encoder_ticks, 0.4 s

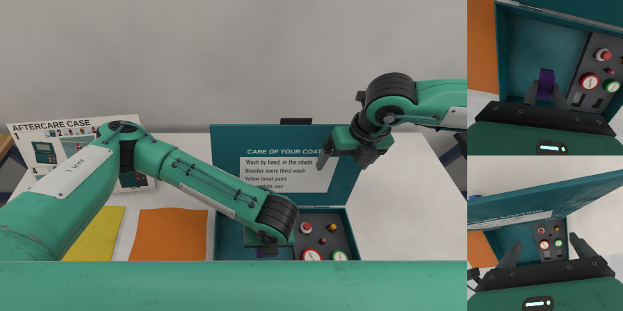R joints 107 62 -116 131 -92 77 -113, 428 -274 323, 1 -1 -100, 1 -100 1, 100. L joints 65 3 -105 118 61 -89 119, 273 -81 165, 0 1 -100, 1 -100 -1, 29. Torso joints 807. Base. Head 0 54. Camera 128 -2 788, 58 0 -82, 0 -100 0
3264,2756,733,3543,1002,2927,764,100,2787,2082,857,3389,2738,1035,3405,29,807,0,0,2048,2047,2668

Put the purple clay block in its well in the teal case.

3264,2753,733,3542,1003,2927,767,100,2776,2016,871,3332,2746,1026,3395,21,807,0,0,2048,2047,2668
